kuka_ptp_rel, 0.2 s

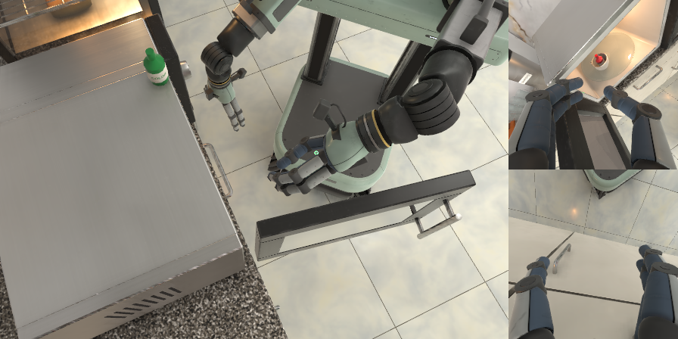R joints 29 64 10 0 -64 -90, 390 -356 758, 0 0 -100, 48 88 0, 126, tips 0 -75 146, 12 74 147, -12 74 147. L joints -12 106 133 38 -68 3, 678 -102 1199, 44 -68 -59, -85 -11 -51, 30, tips 0 24 145, 12 -23 146, -12 -23 147. Torso joints 679. Camera 916 -67 1845, -33 -12 -94, -36 93 1

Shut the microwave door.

L: PTP_REL {A1 2.73, A2 3.44, A3 32.8, A4 -4.29, A5 -9.62, A6 -0.77}
L: GRIP(30.0)
